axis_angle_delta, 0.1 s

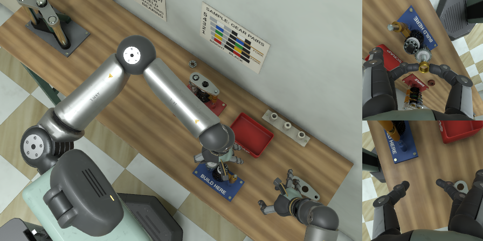R 523 -257 96, 0 47 -88, 100 0 0, 58, tips 0 -38 145, 23 102 129, 0 37 147, -23 102 129. L 447 -51 165, 0 0 -100, -86 50 0, 16, tips 0 20 128, 23 -86 142, 0 -13 130, -23 -89 140. Base. Camera 154 -229 1448, 22 26 -94, 76 -65 0

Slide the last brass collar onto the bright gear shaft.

right position: 0.0 0.0 0.0; rotation: -0.97 0.21 -0.11 0.1; gripper: 5.9; thumb: 0.0 -0.1 0.0; index: 0.0 0.0 0.0; middle: 0.0 0.0 0.0; ring: 0.0 0.0 0.1
left position: 0.0 0.2 -0.1; rotation: -1.00 0.08 -0.04 0.1; gripper: 0.1; thumb: 0.0 -0.9 -0.4; index: 0.0 0.0 0.0; middle: 0.0 1.5 -0.9; ring: 0.0 0.0 0.0
base: 0.0 0.0 0.0
